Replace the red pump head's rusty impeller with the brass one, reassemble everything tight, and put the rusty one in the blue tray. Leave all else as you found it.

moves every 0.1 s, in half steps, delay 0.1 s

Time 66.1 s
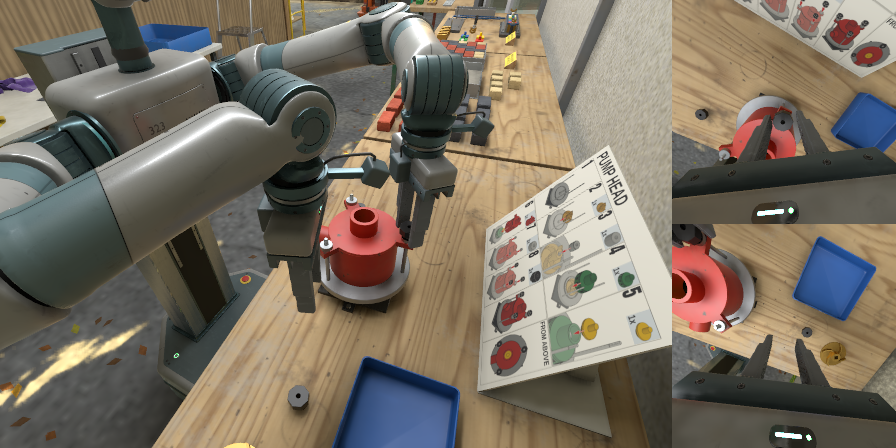C542 R487603322500600500489500401043e417554278 L530610359500600500517500401045e524546444

L499496503500644500500
L497498502500646500500e505524492
L497498502500634500500
L498498501498594501500
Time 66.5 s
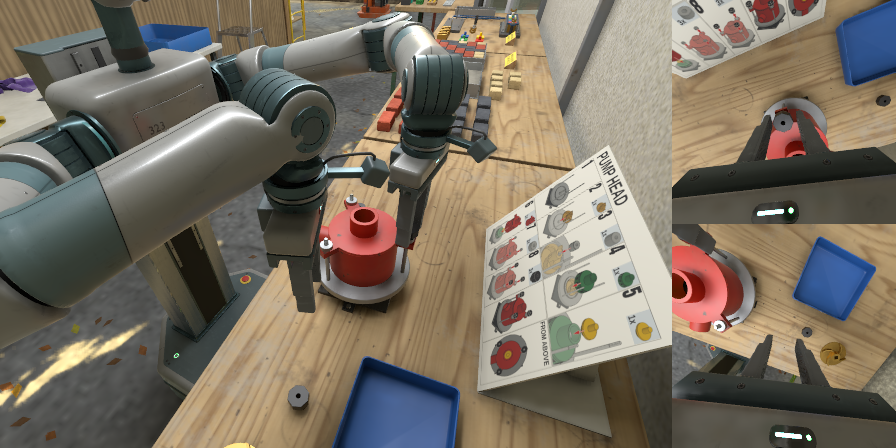C542 R487603322500600500489500401043e417554278 L530610359500600501438500422045e525550444

L499498503500548500460
L500498504500516500460
L497498502498504501465
hold
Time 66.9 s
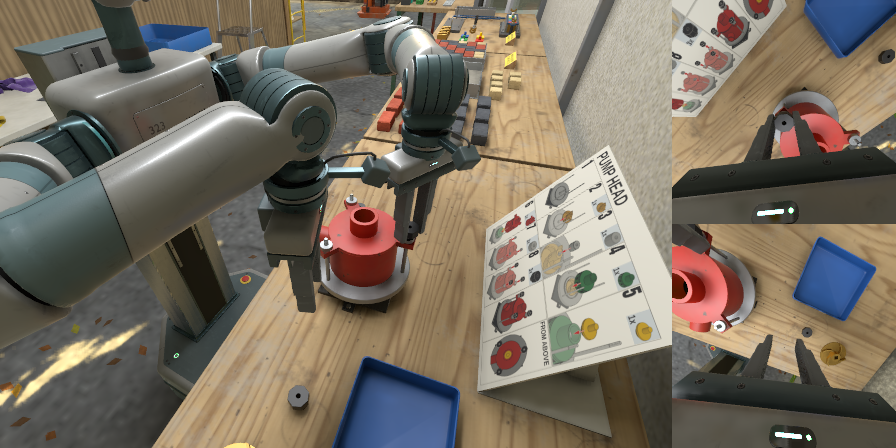C542 R487603322500600500489500401043e417554278 L530610359500600501417501444032e525551444

hold
hold
L496498500498452501500e498494497
L496498500498406501500
L496498500498368501500e494482499
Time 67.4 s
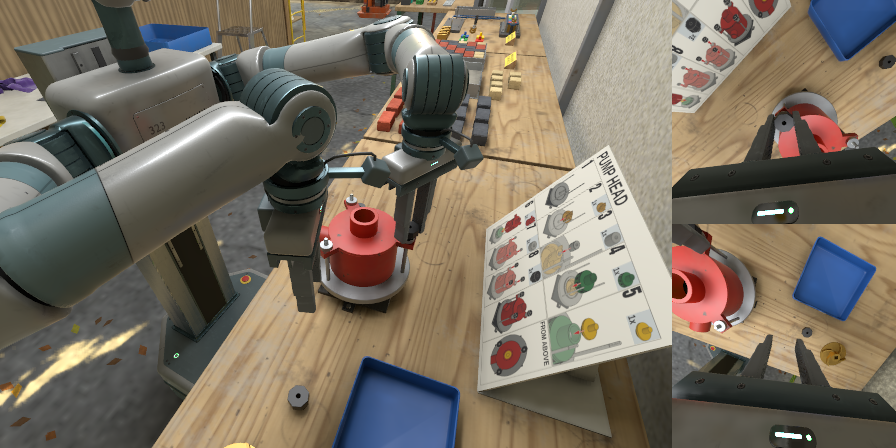C542 R487603322500600500489500401043e417554278 L530610360500600501424501435032e525551444

L496498500499358498500
L496498500499354498500
L496498500499354498500e493482497
L496498500499354498500
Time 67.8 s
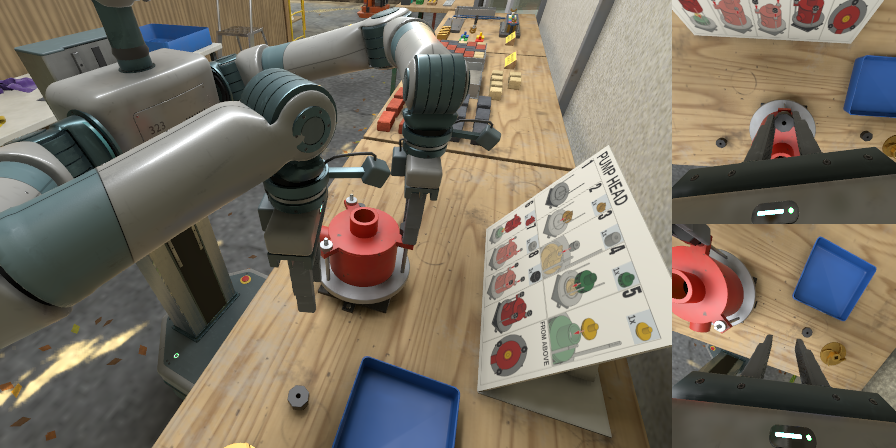C542 R487603322500600500489500401043e417554278 L530610360500600501495501400032e524548444

L494498499499354498500e490474495
L496498498499352498500
L496498498499352498500e487472494
L496498498499352498500
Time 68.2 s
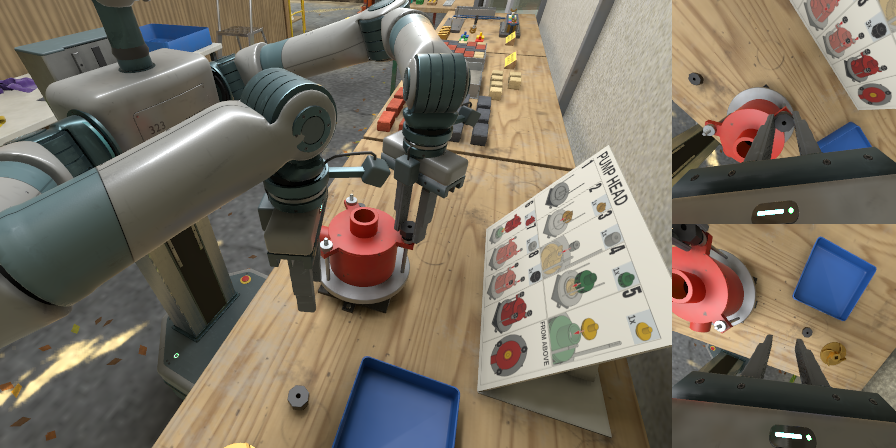C542 R487603322500600500489500401043e417554278 L530610360499600500572501430032e523544445

L496498498501350497500e485470491
L496498498501348497500
L498498497501346497500e482468490
L498498497502346499500
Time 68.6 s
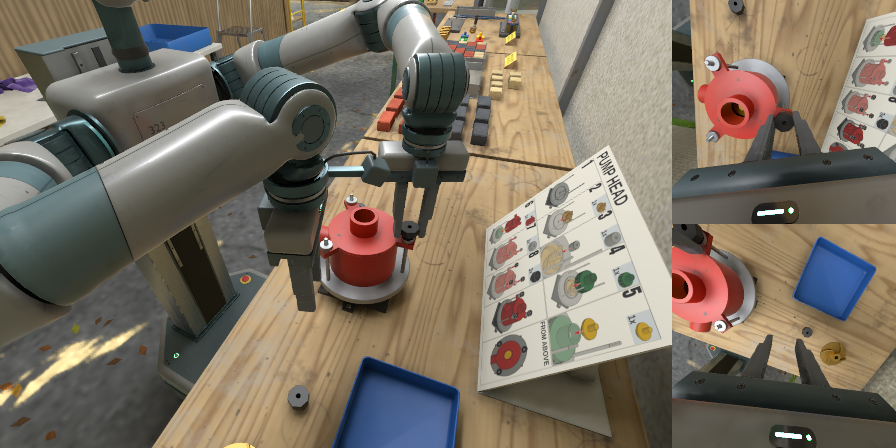C542 R487603322500600500489500401043e417554278 L530610360499600500600501510032e521539445

L498498497502346499500e479466485
L498498497502346499500
L499498498502346499500e475464483
L499498498502346499500
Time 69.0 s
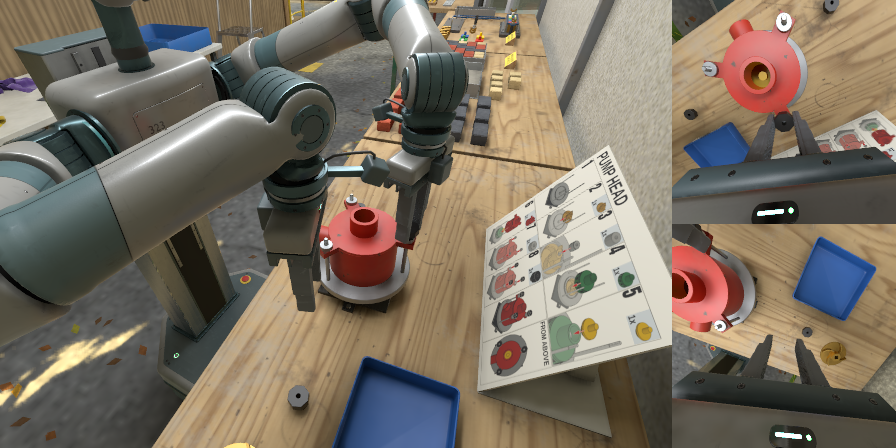C542 R487603322500600500489500401043e417554278 L530610360500600499555501583032e518533444

L499498498502346499500e470462479
L499498498502344499500
L499498498502344499500e468464476
L500498500500372500500
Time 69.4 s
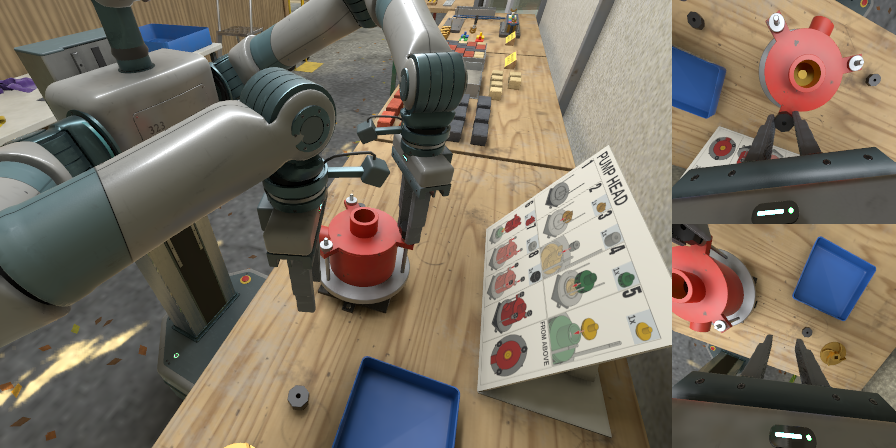C542 R487603322500600500489500401043e417554278 L529610360500600500470500595032e514526443

L500498500500420500500
L500498500500484500513
L500498500500546500500e508516495
L499498503500594500500
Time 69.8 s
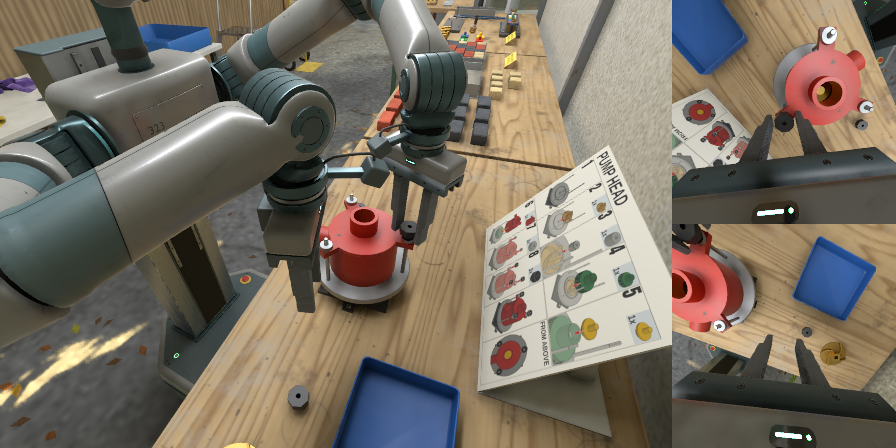C542 R487603322500600500489500401043e417554278 L530610359500600500435501576045e511523441

L498498504500626500500e524534504
L499498506500642500500
L499498503500648500500
L499498503500650500500e525546503
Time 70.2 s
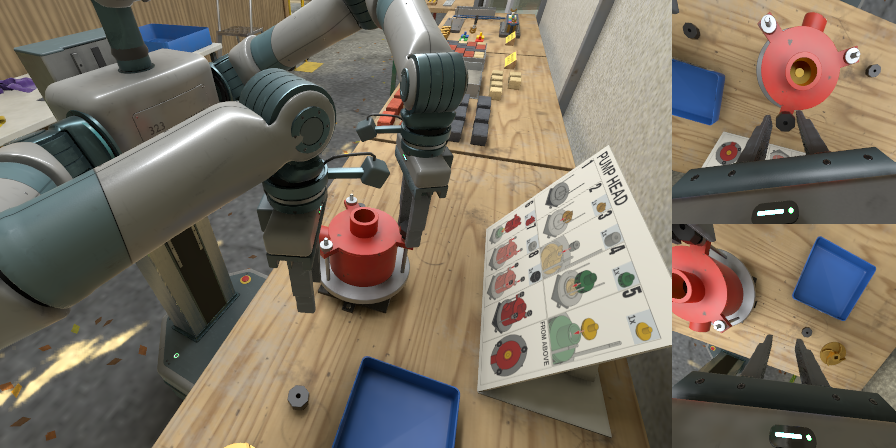C542 R487603322500600500489500401043e417554278 L530610359500600500501500600045e514527442

L499500503500652500500
L499498503500652500500e519538500
L498498504500652500500
L499498503500652500500e515536497
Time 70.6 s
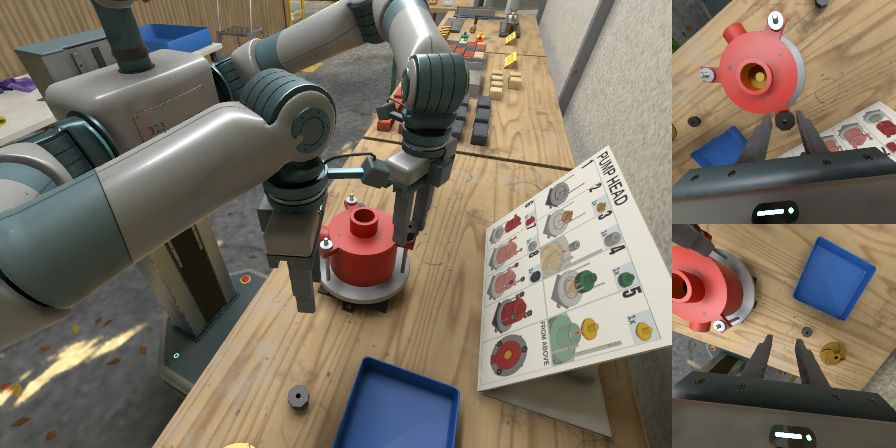C542 R487603322500600500489500401043e417554278 L530610359500600500578500562045e519534444

L499500503500652500500
L499498503499650498500e514534496
L499498503499648498500
L498498504500646500500e509528496
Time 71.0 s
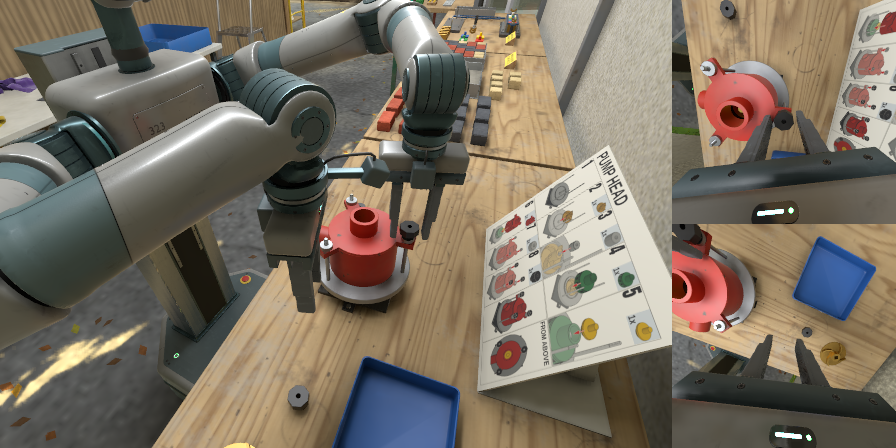C542 R487603322500600500489500401043e417554278 L530610359500600500598500479045e521540444

L498500504500646500500
L499498503500646500500
L499498503500646500500e508528495
L499498503500644500500
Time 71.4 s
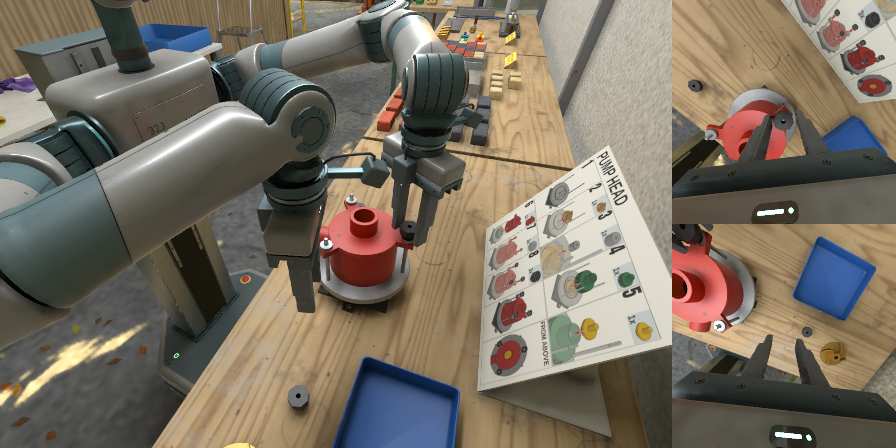C542 R487603322500600500489500401043e417554278 L530610359500600500548500412045e523545444

L498498504500644500500e506522494
L498498501500644500500
L499498503500644500500e504522495
L498500501500638500500
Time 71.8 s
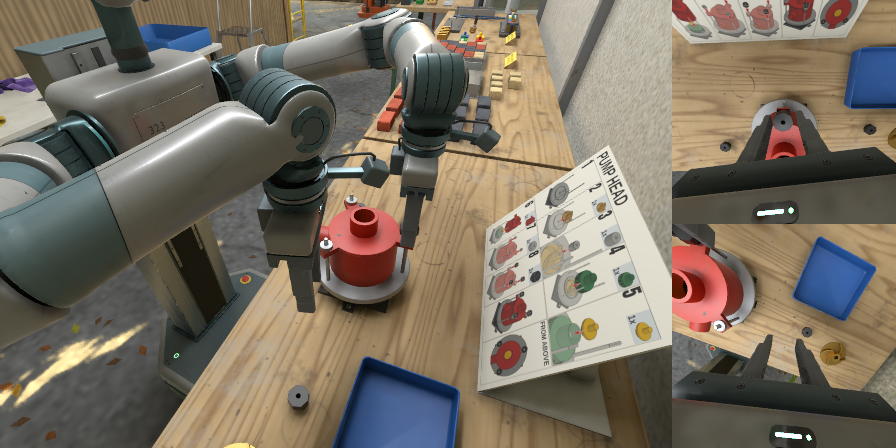C542 R487603322500600500489500401043e417554278 L530610359500600501466500406045e524548444

L499500503498598501500
L498498504498552501460
L499498503500518500460
L496498500500504500468
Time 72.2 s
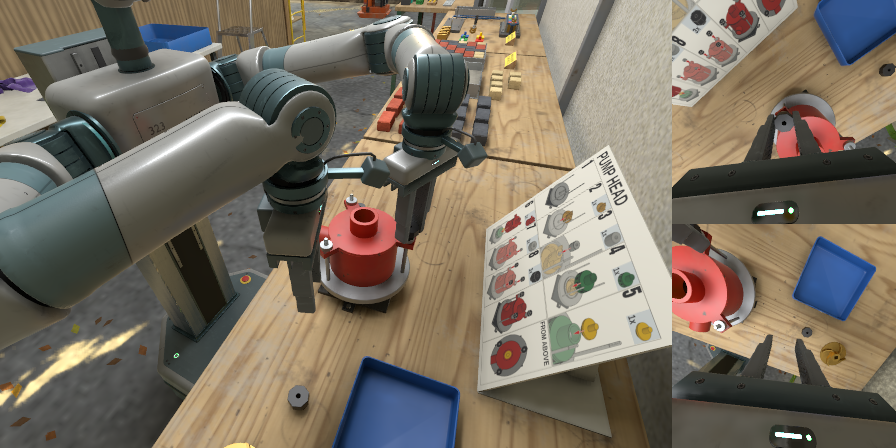C542 R487603322500600500489500401043e417554278 L530610360500600500423500436032e525551444

hold
hold
hold
L496498500500454500500e496492498
L496498500500406500500
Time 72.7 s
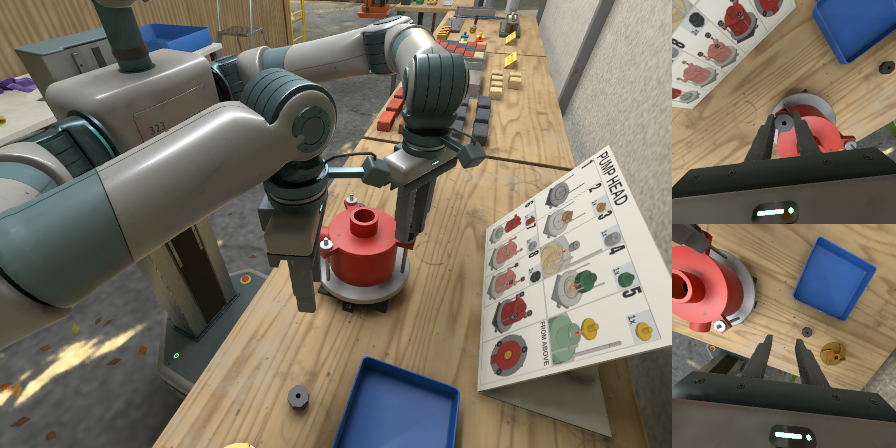C542 R487603322500600500489500401043e417554278 L530610359500600500423500436032e525551444

L496498500500370500500
L496498500500360500500e493482497
L496498500499356498500
L496498500499356498500
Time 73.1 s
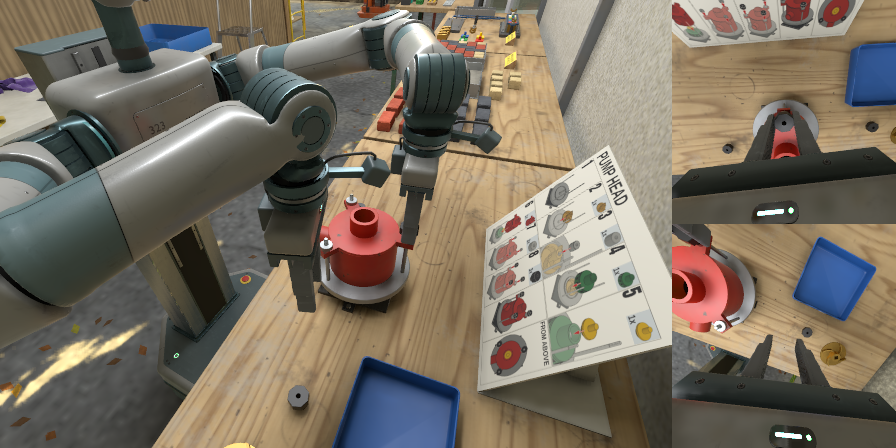C542 R487603322500600500489500401043e417554278 L530610360500600500483500401032e525549444

L496498500500354500500e491478497
L494498499500354500500
L496498498500354500500
L496498498500354500500e487474492
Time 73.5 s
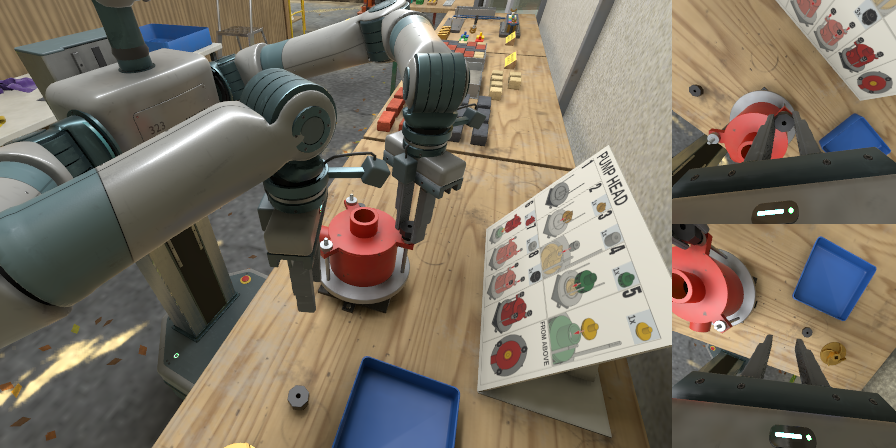C542 R487603322500600500489500401043e417554278 L530610360500600500562500422032e523545445

L496498498500354500500
L496498498502354499500
L496498498502354499500e485474488
L498498497500356500500
